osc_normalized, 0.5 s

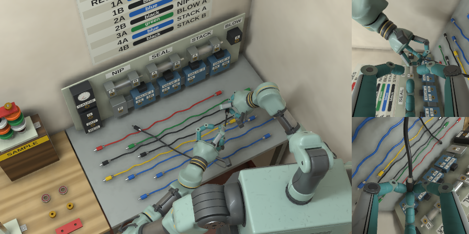R 554 53 184, 37 47 -80, 64 50 58, 8, tips 0 -17 132, 13 7 133, -5 2 128. L 441 108 238, 82 -57 0, -32 -46 -83, 29, tips 0 23 133, 19 -11 133, -19 -11 133. Base. Camera -391 358 1761, 51 -6 -86, -12 -99 -1

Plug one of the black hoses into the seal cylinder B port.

[-0.002, -0.012, 0.004, -0.050, -0.062, -0.177, 1.00, 0.000, 0.000, 0.000, 0.000, 0.000, 0.000, 0.000, 0.000, 0.000, 0.000, 0.000, 0.000, 0.000, 0.000, 0.000, 0.59, 0.000, 0.000, 0.000, 0.000, 0.000, 0.000, 0.000, 0.000, 0.000, 0.000, 0.000, 0.000]
